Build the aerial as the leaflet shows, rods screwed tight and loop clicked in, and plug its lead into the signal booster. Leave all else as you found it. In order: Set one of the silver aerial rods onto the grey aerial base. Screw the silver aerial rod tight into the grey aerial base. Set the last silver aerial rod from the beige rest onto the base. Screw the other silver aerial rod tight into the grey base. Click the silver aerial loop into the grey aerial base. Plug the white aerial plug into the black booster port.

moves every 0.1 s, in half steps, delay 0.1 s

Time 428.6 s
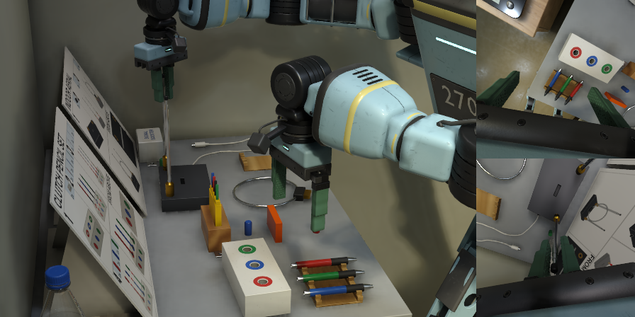C524 R458649662501600500433501426010e527605692 L522651530501600500456500590110e578605477

R500500500500496500497
R501500501500500500500
hold
R500500500501508499500
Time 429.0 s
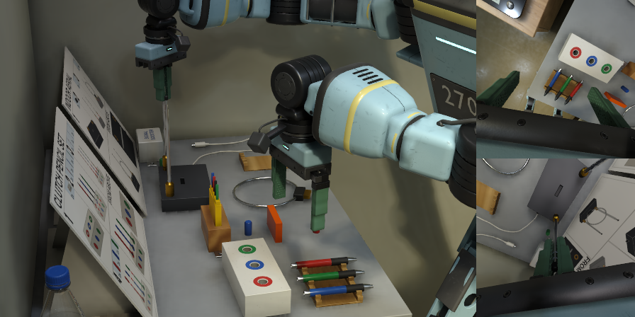C524 R458649662500600499436499423007e528605693 L522651530501600500456500590110e578605477

R500500500501548499500
R500500500503592500500
R501500499503610500500
R501502501504614499500
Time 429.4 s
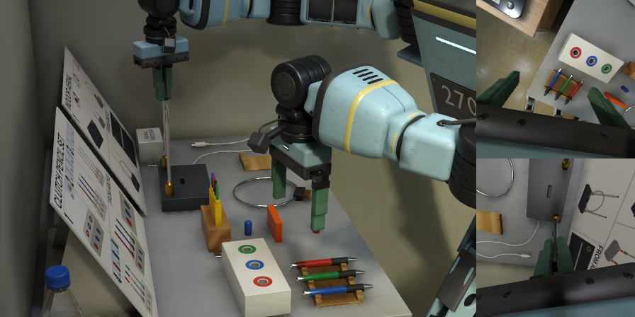C524 R458649662500600499408499460007e528605693 L522651530501600500456500590110e578605477

R500502500504616499500
R500502500503616500500e497496497
R501502499503614500500
R500502500503614500500
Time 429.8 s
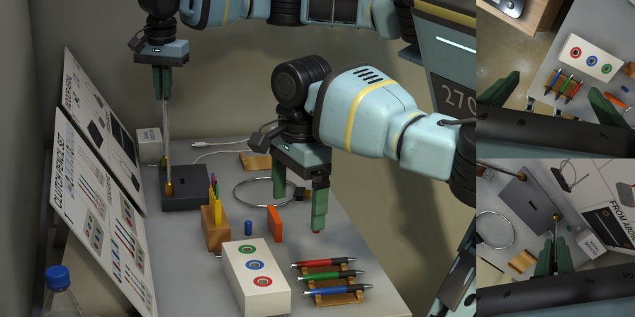C524 R458649662500600499410500544007e528605693 L522651530500600500456500590110e578605477

R500502500503614500500
R500502500503616500500
R500502500503616500500
R499502501503614500500e499498499
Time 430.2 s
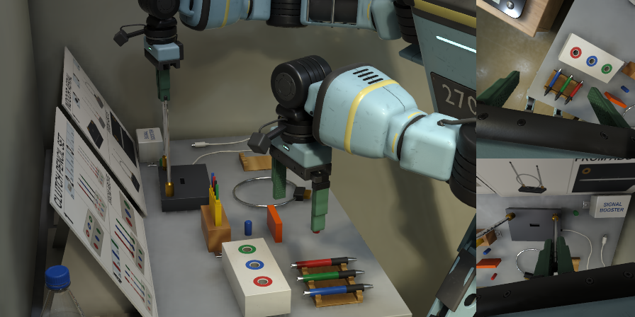C524 R458649662500600500476500597007e528606692 L522651529501600500456500590110e578605477

R499502501503614500500
R499502501503616500500
R499502501503614500500
R500502503504616501500
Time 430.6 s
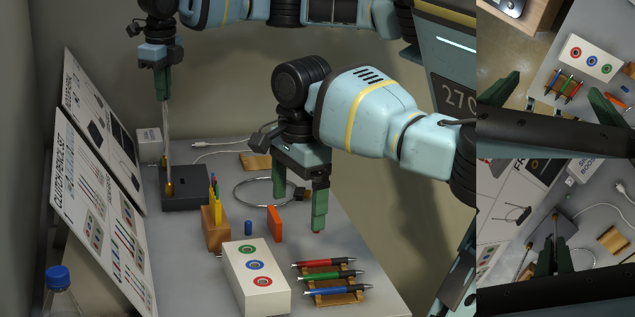C524 R458649662500600499558501581007e528606692 L522651529501600500456500590110e578605477

R500502503504614501500
R500502503503614500500e500496500
R500502503503614500500
R500502503504616499500
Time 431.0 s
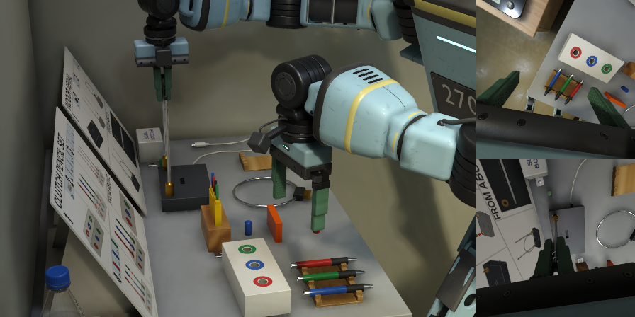C524 R458649661500600499600500509007e528607692 L522651529500600500456500590110e578605477

R500502503504616499500
R500502503504608499500
R500502503501572499500
R500502503501534499510
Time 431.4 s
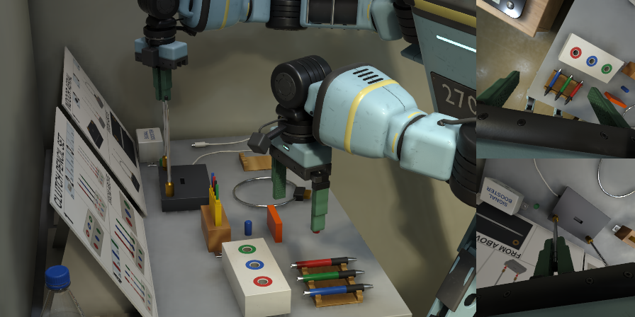C524 R458649662500600500575500434007e528608692 L522651529501600500456500590110e578605477

R501502501501512499500
hold
R500498500500500500500
hold
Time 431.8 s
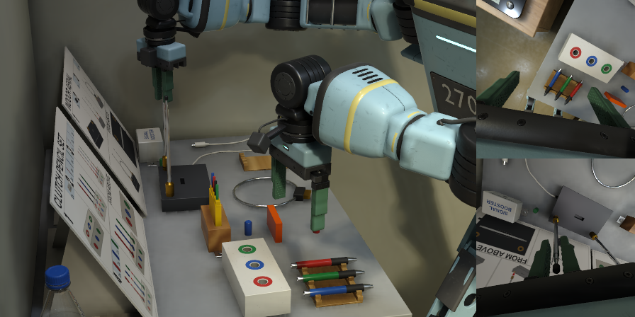C524 R458650662501600500569500427017e528608692 L522651530501600500456500590110e578605477

hold
hold
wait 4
R501500499499450499500
R501500499499402499500e501492504
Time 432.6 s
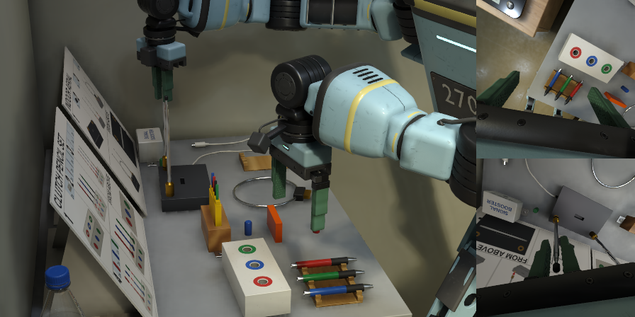C524 R458649662500600500572500430017e528608692 L522651530501600500456500590110e578605477

R501500501499384499500
R501498501499382499500
R501498499499382499500
R501502499499382499500
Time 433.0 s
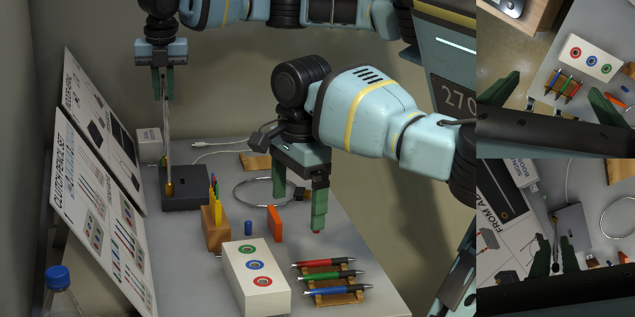C524 R459649662500600500599499510017e528607692 L522651530500600500456500590110e578605477

R500500500497382497500
R500500500497382497500e501492501
R500500500499382499500
R500500500499384499500
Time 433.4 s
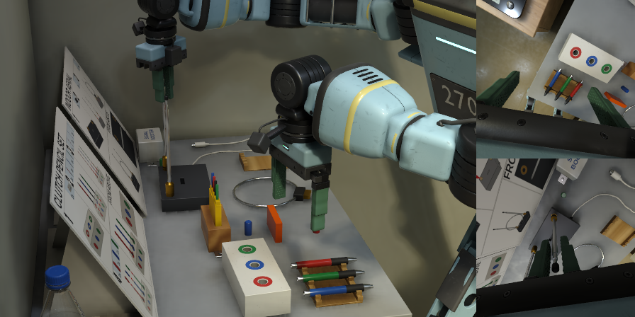C524 R459649662501600500554499584017e528606692 L522651530501600500456500590110e578605477

R501500499499382499500
R500500500499382499500
R501500501499382499500
R501500501499382499500
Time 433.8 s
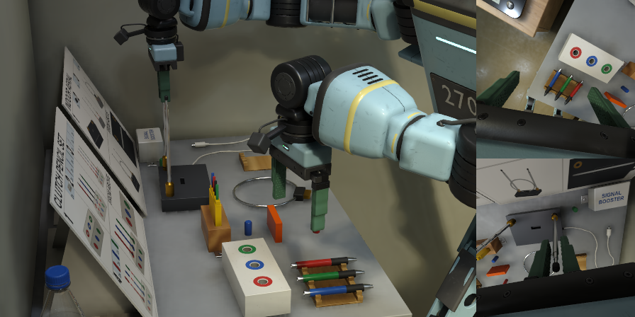C524 R459649662500600501469500595017e528606692 L522651530501600500456500590110e578605477

R500498500499382499500e503492503
R500498500499382499500
R500500500499382499500
R501502499499382499500
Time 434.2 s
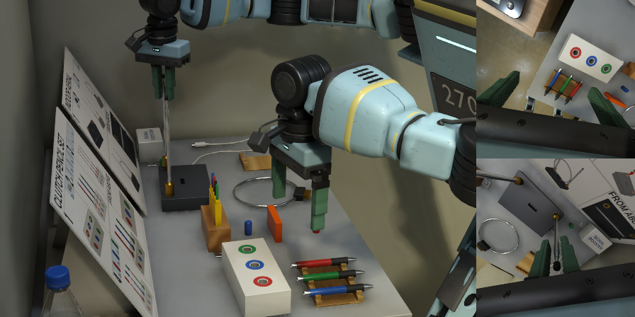C524 R459649662500600501407500536017e528605693 L522651530500600500456500590110e578605477

R501500499499382499500
R501500501499384499500
R501500501499382499500
R500500500499382499500e497492500
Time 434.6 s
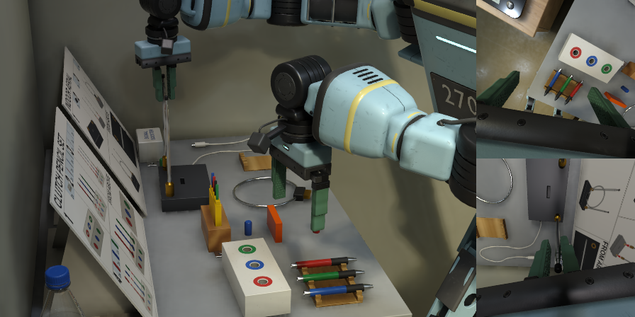C524 R459649662500600500413500450017e528605693 L522651530501600500456500590110e578605477

R500500500499382499500
R500498500499382499500
R501500499499382499500
R500500500499390499490
